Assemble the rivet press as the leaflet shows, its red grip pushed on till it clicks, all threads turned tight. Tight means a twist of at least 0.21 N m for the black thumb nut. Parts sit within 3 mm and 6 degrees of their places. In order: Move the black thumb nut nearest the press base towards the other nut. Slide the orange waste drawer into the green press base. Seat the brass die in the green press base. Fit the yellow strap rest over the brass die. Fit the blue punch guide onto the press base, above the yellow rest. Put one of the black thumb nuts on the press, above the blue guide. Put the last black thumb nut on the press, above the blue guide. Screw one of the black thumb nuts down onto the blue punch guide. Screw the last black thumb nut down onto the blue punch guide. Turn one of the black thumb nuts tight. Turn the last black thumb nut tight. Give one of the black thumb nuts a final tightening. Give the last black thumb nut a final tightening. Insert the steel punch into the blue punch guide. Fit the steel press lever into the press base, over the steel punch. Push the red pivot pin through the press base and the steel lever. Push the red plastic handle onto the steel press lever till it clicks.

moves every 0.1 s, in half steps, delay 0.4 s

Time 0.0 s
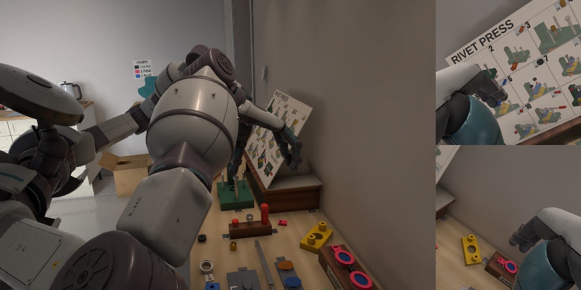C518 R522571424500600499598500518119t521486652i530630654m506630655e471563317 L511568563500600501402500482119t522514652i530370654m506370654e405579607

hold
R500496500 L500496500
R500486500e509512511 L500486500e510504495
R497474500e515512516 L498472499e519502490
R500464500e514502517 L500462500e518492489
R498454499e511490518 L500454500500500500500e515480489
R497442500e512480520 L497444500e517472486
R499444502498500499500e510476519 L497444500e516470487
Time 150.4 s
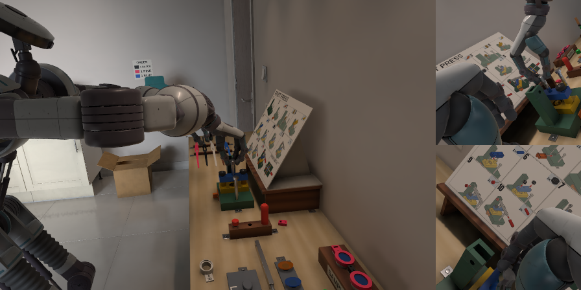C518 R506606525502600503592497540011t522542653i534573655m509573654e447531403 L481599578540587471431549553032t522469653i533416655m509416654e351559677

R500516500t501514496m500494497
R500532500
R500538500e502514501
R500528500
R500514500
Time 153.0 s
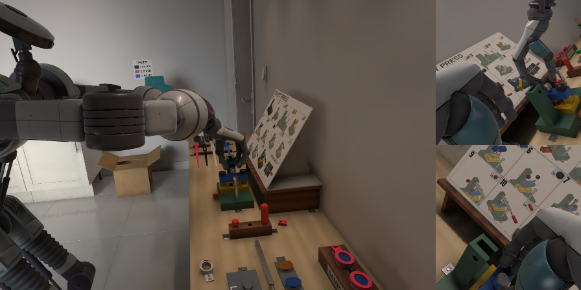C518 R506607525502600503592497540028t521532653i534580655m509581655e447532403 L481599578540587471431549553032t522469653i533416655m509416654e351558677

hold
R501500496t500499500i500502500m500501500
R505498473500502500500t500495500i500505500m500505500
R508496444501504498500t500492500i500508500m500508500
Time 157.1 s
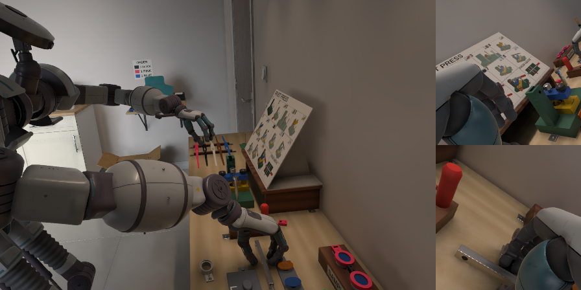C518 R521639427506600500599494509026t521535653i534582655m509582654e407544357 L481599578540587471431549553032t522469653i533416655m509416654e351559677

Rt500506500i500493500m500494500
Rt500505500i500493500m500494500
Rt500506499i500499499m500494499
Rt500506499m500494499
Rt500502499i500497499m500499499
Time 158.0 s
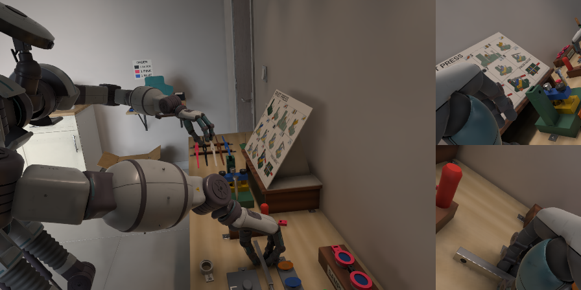C518 R521639427506600500599494509010t521542654i534573654m509571655e407544357 L480599578540587471431549553032t522469653i533416655m509416654e351559677

R502476501e497484497
R501448508e495476496
R494432537e500476500
R484434568e513482509
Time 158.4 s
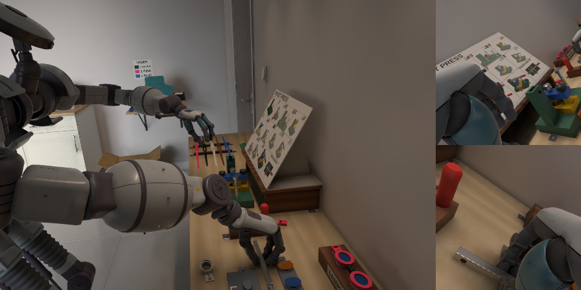C518 R521639427506600500599494509006t521543653i534569655m510570654e407544357 L480599578540587471431549553032t522469653i533416655m509416654e351559677

R481438587e525480516
R482440592e532482522
R483442594e535482527
R483440594e540480534
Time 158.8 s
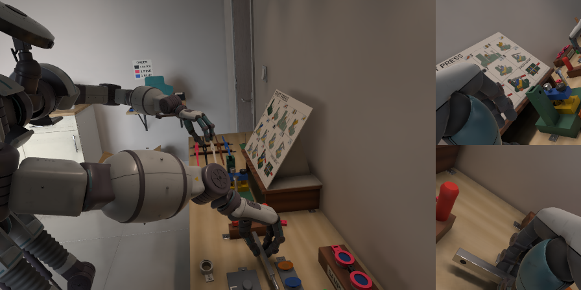C518 R520629432506600501599494509006t521543653i534569654m509571654e408540357 L481599578540587471431549553032t522469653i533416655m509416654e351558677

R482444592t505528489e541478535
R480446594e544480540
R480448594e546480545
R481452597e548478549
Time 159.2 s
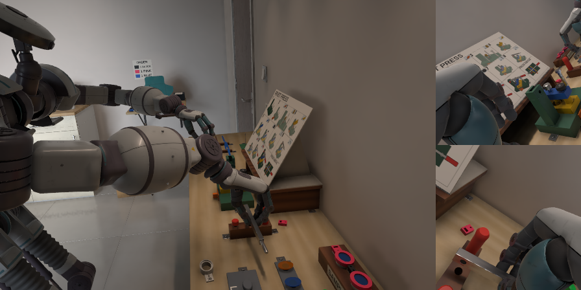C518 R517617451506600500599494509006t521544653i534569654m509571654e415536362 L481599578540587471431549553032t522469653i533416655m509416654e351558677

R478464600e551482554
R480468604e553484561
R480474604e554486567
R480478604e552486571
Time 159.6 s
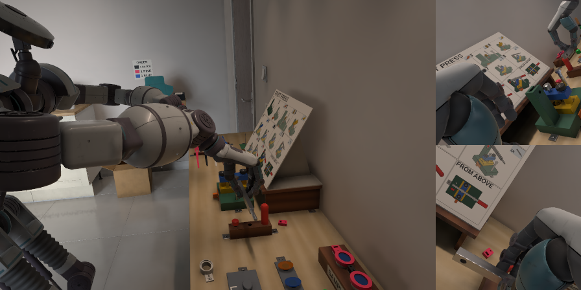C518 R513606471506600500599494509006t521543653i534569654m509571654e424532371 L481599578540587471431549553032t522469653i533416655m509416654e351558677

R479482605e553488577
R480480604e550488580
R482484601e546488581
R489490590e540490579
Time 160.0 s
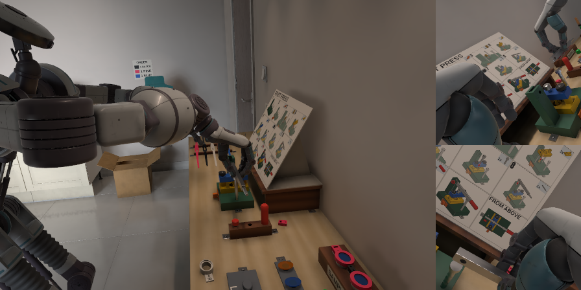C518 R509600492506600500599494509006t521543653i534569654m509571654e436529385 L481599578540587471431549553032t522469653i533416655m509416654e351558677

R502508562
R515526531
R516520509
hold
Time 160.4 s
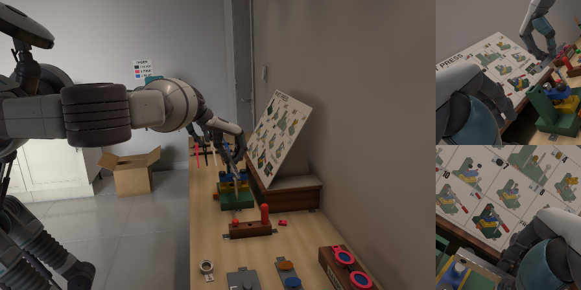C518 R505597514506600500599494509006t521543653i534569654m509571654e446527401 L481599578540587471431549553032t522469653i533416655m509416654e351558677

hold
hold
hold
hold
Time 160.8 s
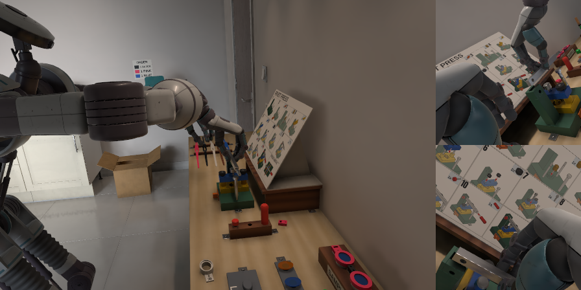C518 R508600520506600500599494509006t521543653i535569654m509571654e448529406 L481599578539587471431549553032t522469653i533416655m509416654e351558677

R502506504494506500500
R502510507492510501500
R501506508493508499500
R500500503
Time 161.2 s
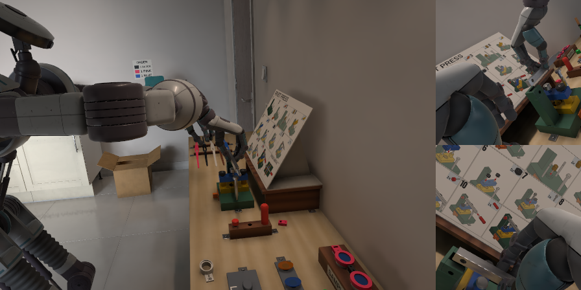C518 R507600520506600500599494509006t521543653i535569654m509571654e448529406 L480599578540587471431549553032t522469653i533416655m509416654e351558677

Ri496485494
hold
hold
hold
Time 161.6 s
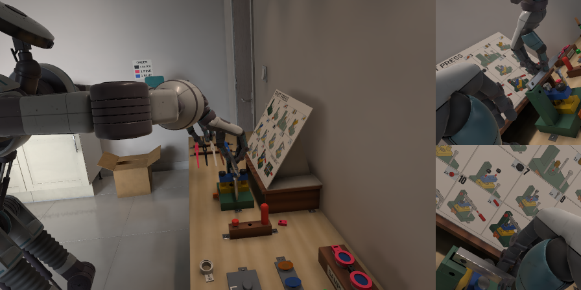C518 R508602521506600496600494504006t521543653i535569654m509571654e450529410 L481599578539587471431549553032t522469653i533416655m509416654e351558677

R499502502
R500506500
R498508499
R498508499
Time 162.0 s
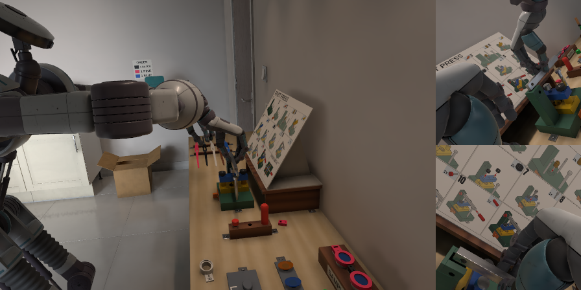C518 R508602521506600496600494504006t521543653i534569655m509570654e450529410 L481599578540587471431549553032t522469653i533416655m509416654e351558677

R500504500
hold
hold
hold
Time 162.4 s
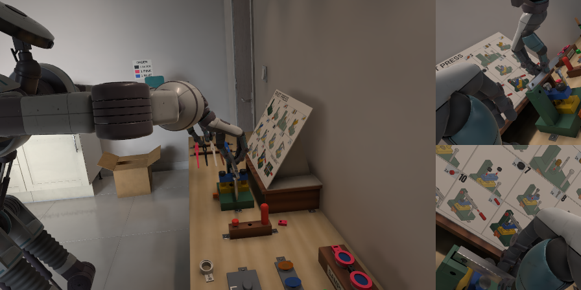C518 R507603521506600496600494504006t521543653i534569655m509570654e450530410 L481599578540587471431549553032t522469653i533416655m509416654e351558677

R499508502
R499518502
R500522503
R502516504e502504501
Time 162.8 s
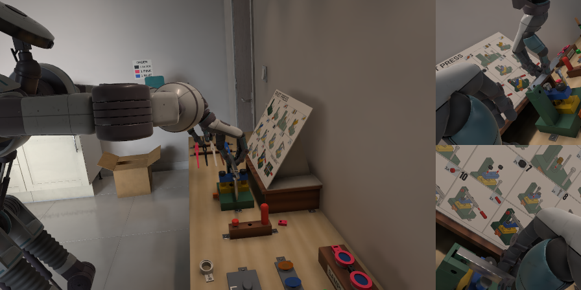C518 R508604521506600496600494505006t521543653i534569655m509571654e450530410 L481599578540587471431549553032t522469653i533416655m509416654e351558677

Re502500504
R499502502
Rt506528490i497484494
hold
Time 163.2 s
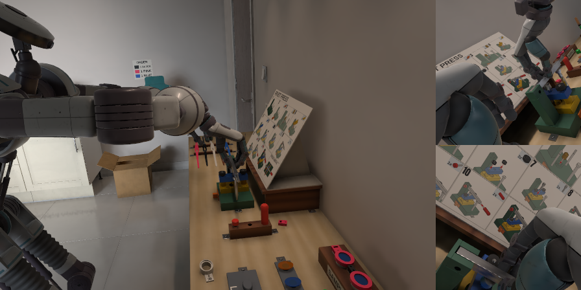C518 R508608521506600496600494505006t521543653i534569654m509571654e450533411 L481599578539587471431549553032t522469653i533416655m509416654e351558677

Rt504521492i497488495m499490495
R500502500t501508498i499496499m500497499
Rt499500500i500501500m500501500
Ri500501500
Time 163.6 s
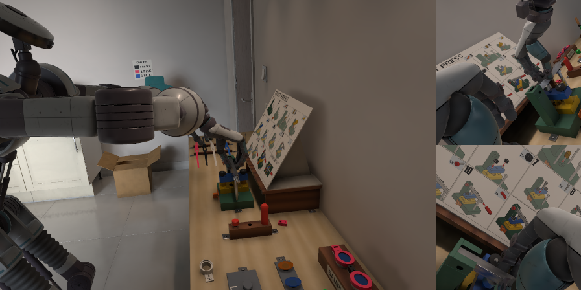C518 R507608522506600496600494504006t521543653i534569655m509570654e450533411 L481599578540587471431549553032t522469653i533416655m509416654e351558677

Rt500500499i500501500m500501500
Rt500500499i500501499m500501499
Rt500498499i500503499m500503499
R500500500t500496500i500505500m500505500
Rm500503500
Rt501498500m500502500
Rt501501500i500502500m500501500
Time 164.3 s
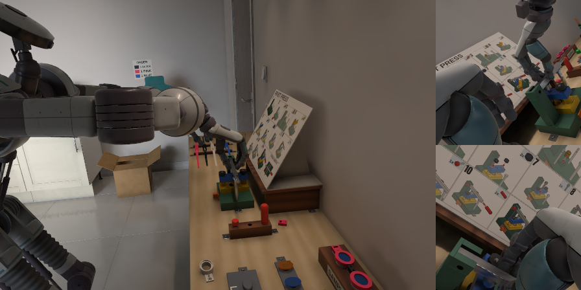C518 R507608522506600496600494504011t521540653i534571654m510573654e451533411 L481599578540587471431549553032t522469653i533416655m509416654e351558677

hold
hold
R500474500t500498500i500503500m499503500 L523500491505500507500t500502500i500498500m500498500
R499450492502498501500t500494500i500506500m499506500e493472486 L549502479510498513500
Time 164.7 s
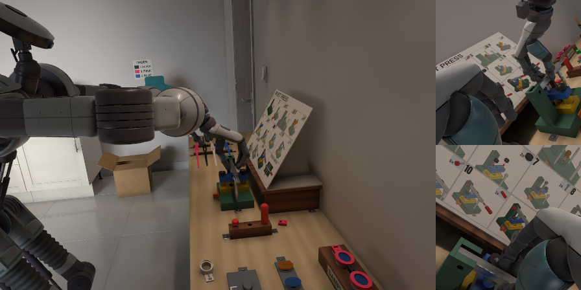C518 R507608522506600496600494504018t521538653i534576655m510577654e451533411 L481599578540587471431549553032t522469653i533416655m509416654e351558677

R500446463t500491500i500509500m500509500e481466460 L570502468513498519500
R500460429t500489500i500511500m500511500e469478434 L575506467514496520500
R498470407502498504500e458486417 L567500468514496517500
R496480397e450492407 L550500475511498512500
R493490397502498504500e446498409 L526498488506498505500
